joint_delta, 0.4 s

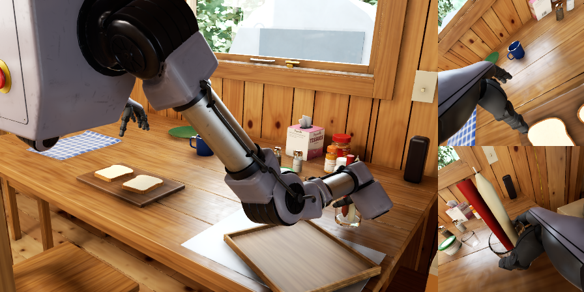R joints 27 20 59 64 -36 15, 679 -344 69, 41 73 -55, 87 -49 0, 70, tips 13 6 125, 25 93 127, 5 89 125, -15 90 122, -37 89 109. L joints 24 24 90 24 -77 0, 593 425 159, 0 0 -100, -100 0 0, 96, tips 15 12 123, 26 -105 124, 5 -106 125, -16 -106 122, -40 -102 103. Torso joints 524. Base. Camera -371 -622 548, 78 54 -30, 58 -82 2

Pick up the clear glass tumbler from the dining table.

R479512614411453631485t505537494i500489501m500484498r500495500l500500500 L501499499499500500500 B500500500
